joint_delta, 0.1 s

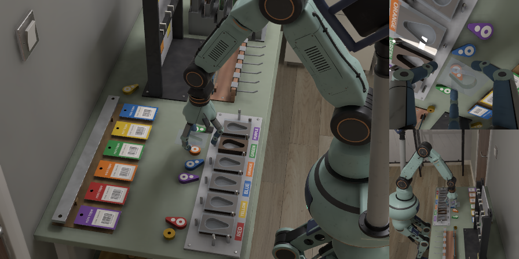R joints 10 21 120 3 30 -11, 392 -71 874, 1 0 -100, 100 -2 1, 75, tips 0 -44 147, 40 23 147, -40 23 147. Torso joints 255. Base. Camera 163 1198 2121, 14 -72 -68, -98 -18 0

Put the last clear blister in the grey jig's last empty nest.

R539460585515461443498t500500500i499500500m501500500
